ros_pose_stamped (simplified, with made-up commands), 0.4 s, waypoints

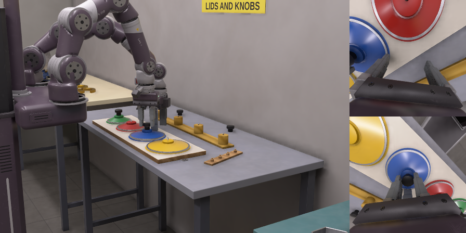R 376 -160 68, 1 0 -100, -73 68 0, 32. L 473 -83 30, -2 -3 -100, 76 65 -4, 94. Base. Camera -442 -1678 512, 51 83 -24, 85 -53 -1
right_pose: {position: {x: 0.3756, y: -0.1597, z: 0.0685}, orientation: {x: -0.401, y: 0.916, z: -0.002, w: 0.003}}
right_gripper: {position: 0.0323}
left_pose: {position: {x: 0.4728, y: -0.0832, z: 0.0302}, orientation: {x: -0.421, y: -0.907, z: 0.019, w: 0.004}}
left_gripper: {position: 0.0940}
base: {forward: 0.0000, left: 0.0000, turn_left: 0.000}

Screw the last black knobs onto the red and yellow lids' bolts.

right_pose: {position: {x: 0.3760, y: -0.1591, z: 0.0717}, orientation: {x: -0.402, y: 0.916, z: 0.000, w: 0.002}}
right_gripper: {position: 0.0463}
left_pose: {position: {x: 0.4728, y: -0.0831, z: 0.0334}, orientation: {x: -0.422, y: -0.906, z: 0.011, w: 0.004}}
